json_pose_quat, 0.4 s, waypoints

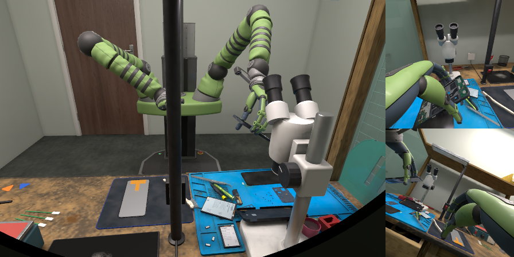R 679 -23 111, 73 18 -66, 66 4 75, 30, tips 15 18 147, 23 63 144, 6 63 144. L 808 207 175, 36 -42 -83, -93 -27 -26, 79, tips 14 4 146, 23 -89 144, 6 -89 145. Camera 1431 -2 440, -92 6 -39, 6 100 1
{"right": {"position": [0.679, -0.023, 0.111], "rotation": [0.237, 0.604, 0.681, 0.339], "gripper": 0.030, "thumb": [0.015, 0.018, 0.147], "index": [0.023, 0.063, 0.144], "middle": [0.006, 0.063, 0.144]}, "left": {"position": [0.808, 0.207, 0.175], "rotation": [0.053, 0.743, -0.603, 0.286], "gripper": 0.079, "thumb": [0.014, 0.004, 0.146], "index": [0.023, -0.089, 0.144], "middle": [0.006, -0.089, 0.145]}}

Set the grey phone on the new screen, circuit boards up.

{"right": {"position": [0.659, -0.114, 0.133], "rotation": [0.196, 0.614, 0.727, 0.238], "index": [0.023, 0.064, 0.144]}, "left": {"position": [0.810, 0.237, 0.105], "rotation": [-0.048, 0.737, -0.655, 0.158], "gripper": 0.064, "thumb": [0.015, -0.011, 0.149], "index": [0.022, -0.072, 0.142], "middle": [0.006, -0.082, 0.144]}}
